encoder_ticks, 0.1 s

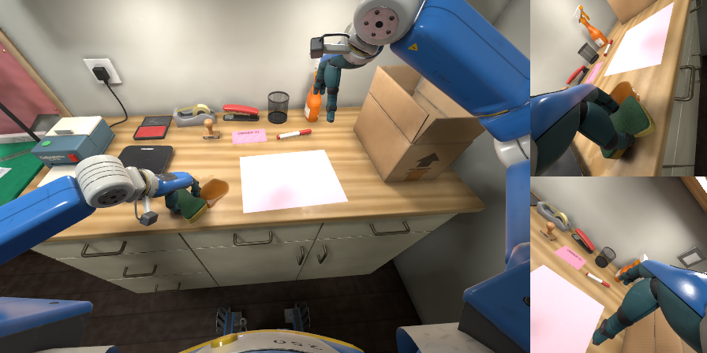R joints 69 60 -35 117 -115 101 -120, 551 -161 1104, 0 0 -100, 100 0 0, 96, tips 15 -12 123, 21 106 124, 4 106 125. L joints 18 70 -26 136 57 -63 24, 441 192 877, 0 0 -100, -82 58 0, 35, tips 15 -18 124, 21 -67 125, 4 -69 126. Torso joints 563. Base. Head -3 50. Camera 129 -3 1349, 64 -3 -77, -5 -100 0
2829,2731,1651,3376,739,3193,680,96,15,-12,123,21,106,124,4,106,125,2256,2847,1749,3591,2698,1329,2325,35,15,-18,124,21,-67,125,4,-69,126,563,0,0,2048,2015,2616

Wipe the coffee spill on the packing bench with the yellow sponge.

2829,2731,1650,3373,739,3191,679,96,15,-12,123,21,106,124,4,106,125,2319,2790,1708,3544,2682,1299,2323,22,16,-24,123,21,-65,124,4,-67,125,563,0,0,2048,2015,2616
